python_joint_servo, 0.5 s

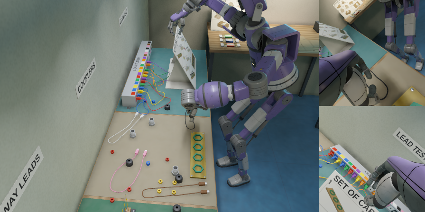R joints 151 69 -97 130 80 -87 68, 444 -238 332, 2 -1 -100, 99 -14 2, 23, tips 15 27 125, 24 66 125, 6 66 125, -10 40 66. L joints 106 49 -96 72 124 -81 -106, 491 243 63, 3 0 -100, 53 85 2, 7, tips 18 -31 106, 18 -63 107, 6 -44 74, -10 -40 66. Torso joints 422. Base. Camera 912 1251 966, -19 -77 -60, -97 24 -1
right.servo_j([2.636, 1.208, -1.700, 2.274, 1.390, -1.525, 1.189])
right.gripper.move(0.023)
right.move_thumb(0.015, 0.027, 0.125)
right.move_index(0.024, 0.066, 0.125)
right.move_middle(0.006, 0.066, 0.125)
right.move_ring(-0.010, 0.040, 0.066)
left.servo_j([1.851, 0.854, -1.678, 1.260, 2.163, -1.413, -1.856])
left.gripper.move(0.007)
left.move_thumb(0.018, -0.031, 0.106)
left.move_index(0.018, -0.063, 0.107)
left.move_middle(0.006, -0.044, 0.074)
left.move_ring(-0.010, -0.040, 0.066)
torso.move(0.422)
base.move(0.000, 0.000, 0.000)

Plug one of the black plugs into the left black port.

right.servo_j([2.642, 1.201, -1.700, 2.278, 1.391, -1.543, 1.217])
right.move_index(0.024, 0.065, 0.125)
left.servo_j([1.910, 0.686, -1.767, 1.254, 2.040, -1.643, -2.258])
left.gripper.move(0.008)
left.move_ring(-0.010, -0.040, 0.065)
